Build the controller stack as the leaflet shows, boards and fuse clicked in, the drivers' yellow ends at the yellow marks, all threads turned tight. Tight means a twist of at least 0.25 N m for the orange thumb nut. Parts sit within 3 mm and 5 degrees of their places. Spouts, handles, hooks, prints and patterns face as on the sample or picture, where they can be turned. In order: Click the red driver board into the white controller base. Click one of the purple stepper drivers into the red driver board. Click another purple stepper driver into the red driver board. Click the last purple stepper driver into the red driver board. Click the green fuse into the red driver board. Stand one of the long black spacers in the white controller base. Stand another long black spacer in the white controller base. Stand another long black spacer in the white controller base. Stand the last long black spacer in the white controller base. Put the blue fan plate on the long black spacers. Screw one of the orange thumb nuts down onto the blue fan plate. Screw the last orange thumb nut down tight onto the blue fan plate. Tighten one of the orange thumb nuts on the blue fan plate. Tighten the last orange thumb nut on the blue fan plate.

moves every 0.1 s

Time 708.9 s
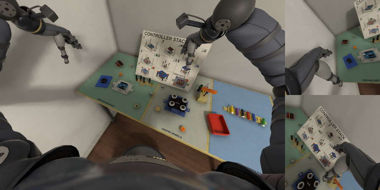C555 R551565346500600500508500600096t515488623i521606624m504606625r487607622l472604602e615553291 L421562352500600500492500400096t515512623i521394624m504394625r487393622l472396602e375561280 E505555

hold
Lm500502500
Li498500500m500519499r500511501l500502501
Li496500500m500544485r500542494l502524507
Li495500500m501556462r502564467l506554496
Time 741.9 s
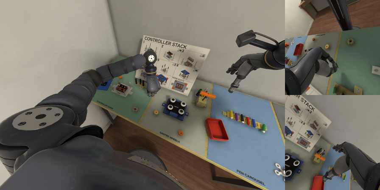C553 R591566319500600500545500589096t515488623i521606624m504606625r487607622l472604602e630554244 L511621343495599516469484594002t515467625i516442625m507456569r490460561l479461555e439582335 E527553

L483490508500473500500
L482490509500471500500
L481491510500470500500m500500497r500499498l500499499
L481492510500471499500
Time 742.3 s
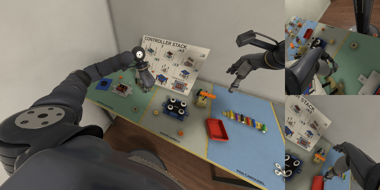C553 R591566319500600500545500589096t515488623i521606624m504606625r487607622l472604602e630554244 L504617346489599512437483576002t515466625i516442626m507456567r490459559l479460553e427580332 E527553

L480493510500471499500e467490490
L480494509500471500500
L480493510500471500500
L480493510500471500500
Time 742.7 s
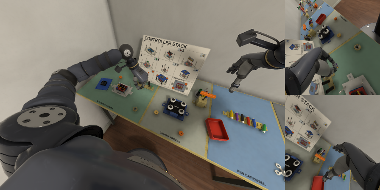C553 R591566319500600500545500589096t515488623i521606624m504606625r487607622l472604602e630554244 L495614351485599506409484538002t515466625i516442626m507456565r490459558l478459553e413576327 E527553

L480494510500471500500
L480494510500471500500
L479494510500471500500
L479494510500471500500
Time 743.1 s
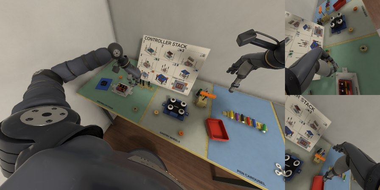C553 R591566319500600500545500589096t515488623i521606624m504606625r487607622l472604602e630554244 L486611355484599499401484496002t515466625i516442626m507456565r490459558l478459553e402571321 E527553

L479494510500471500500
L480494510500470500500
L480496510500470500500
L479497510500471500500
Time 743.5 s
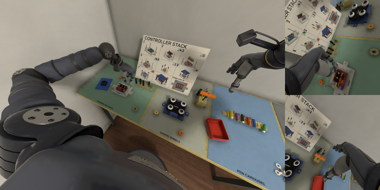C553 R591566319500600500545500589096t515488623i521606624m504606625r487607622l472604602e630554244 L477609359486599493412484455002t515466625i516442626m507456565r490459558l478459553e394565315 E527553

L478499510500471500500
L479501510500471500500
L481505509500471500500
L483510508500473500500
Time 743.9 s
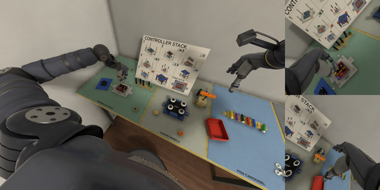C553 R591566319500600500545500589096t515488623i521606624m504606625r487607622l472604602e630554244 L469610363490599487439484423002t515466625i516442626m507456565r490459558l478459553e389560310 E527553

L488514505500478500500
L492516503500484501500
L496516502500491501500
L499513501
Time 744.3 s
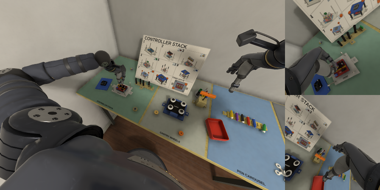C553 R591566319500600500545500589096t515488623i521606624m504606625r487607622l472604602e630554244 L466617364493599485455484412002t515466625i516442626m507456565r490459558l478459553e388561309 E527553

L500507500500499500500
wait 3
L500500500
hold
hold
L500501500
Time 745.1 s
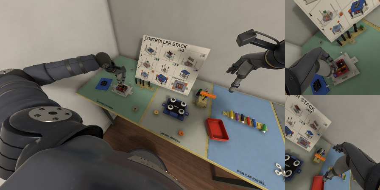C553 R591566319500600500545500589096t515488623i521606624m504606625r487607622l472604602e630554244 L466618364493599485456484412002t515466625i516442626m507456565r490459558l478459553e389561309 E527553

L500501500501499499500
L499502500501498498500
L499502500501498499500
hold
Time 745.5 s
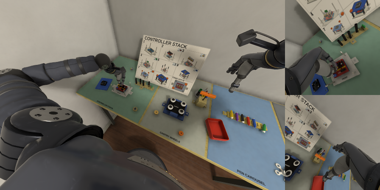C553 R591566319500600500545500589096t515488623i521606624m504606625r487607622l472604602e630554244 L466619364494599487458485411002t515466625i516442626m507456565r490459558l478459553e388561309 E527553

hold
hold
L500502500501496500500t502487496i502512495r499499500
L499504500501491500500t502482494i503517493r499499499l500500499
L499506500500489500500i503517493m500499499l500499499
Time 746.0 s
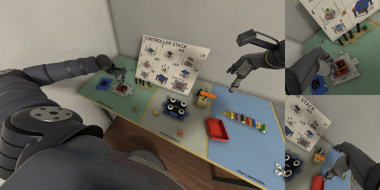C553 R591566319500600500545500589096t515488623i521606624m504606625r487607622l472604602e630554244 L466620365495599487463486408002t515466625i516443625m507456565r490458558l478459553e388561309 E527553

L499507500500489500500t502481494r500499498
L499508500500492500500t503482494
L499509500500495500500m500500499l500500499
L498508500
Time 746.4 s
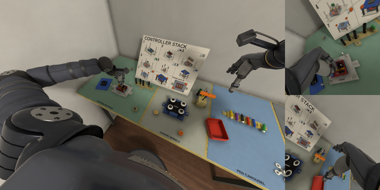C553 R591566319500600500545500589096t515488623i521606624m504606625r487607622l472604602e630554244 L465621365497599487474487404002t513466624i516444625m507455564r490457556l478458551e389563310 E527553

hold
hold
L499503500t504486496i502512496
L500500499500500500500t501495499i500504499
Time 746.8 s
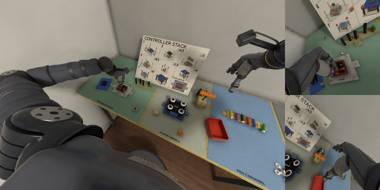C553 R591566319500600500545500589096t515488623i521606624m504606625r487607622l472604602e630554244 L465621365497599487475487404002t513466624i516443625m507455563r490457556l478458551e389563310 E527553

L500498500t500501500i500499500
L500497500t500502500i500498500
L500495500t500503500i500497500
L500492500t500504500i499496500
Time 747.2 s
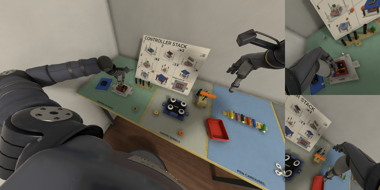C553 R591566319500600500545500589096t515488623i521606624m504606625r487607622l472604602e630554244 L466619364497599487475487404006t513469625i516440626m507455563r490457556l478458551e389563309 E527553

L498487500500502500500t501506500i499493500m500502503r500502504l501502504
L495484501500505500500t501504500m500502505r500501504l500501503
L489483502500510500500t502502500m500501508r500502507l501502506
L482485503500516500500i500498500
